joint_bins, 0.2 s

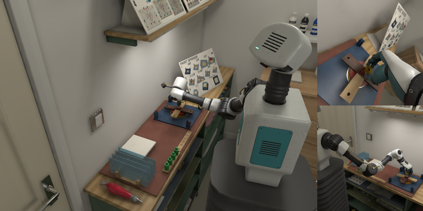R joints 17 42 76 3 -86 75, 421 -628 105, 0 -1 -100, 9 -100 1, 22, tips 14 28 124, 24 65 125, 6 65 125, -10 43 56, -22 42 51. Torso joints 443. Base. Camera 139 734 970, 25 -81 -54, -96 -29 -1

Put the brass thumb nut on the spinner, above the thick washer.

127 127 127 126 130 129 19 128 128 128 128 128 128 128 128 128 128 128 128 128 128 128 128 128 128 128
